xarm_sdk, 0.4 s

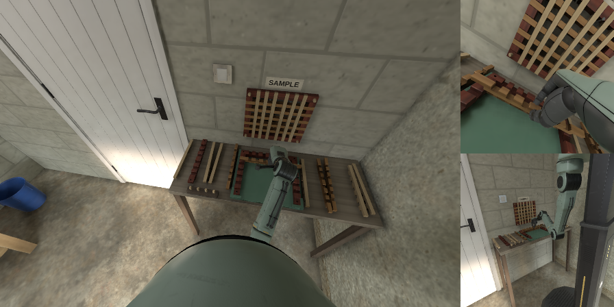R 676 -196 82, 30 3 -95, 93 -21 29, 2, tips 19 40 148, 22 70 150, 8 53 76, -13 51 68. Base. Head 1 49. Camera 108 2 796, 65 1 -76, 2 -100 0
arm.set_servo_cartesian([676.0, -196.0, 82.3, 163.0, -5.1, 79.1])
arm.set_gripper_position(17)
arm.move_thumb(19.4, 40.2, 148.2)
arm.move_index(21.7, 70.1, 150.3)
arm.move_middle(8.5, 53.2, 76.4)
arm.move_ring(-13.4, 50.7, 67.7)
base.move(0.0, 0.0, 0.0)
head.move(1.3, 49.1)

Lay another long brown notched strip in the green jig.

arm.set_servo_cartesian([677.3, -193.5, 71.4, 163.1, -5.6, 79.8])
arm.set_gripper_position(2)
arm.move_thumb(20.4, 49.5, 145.6)
arm.move_index(23.2, 59.8, 147.2)
arm.move_middle(8.4, 53.1, 76.2)
arm.move_ring(-13.4, 50.8, 67.6)
head.move(1.3, 49.2)
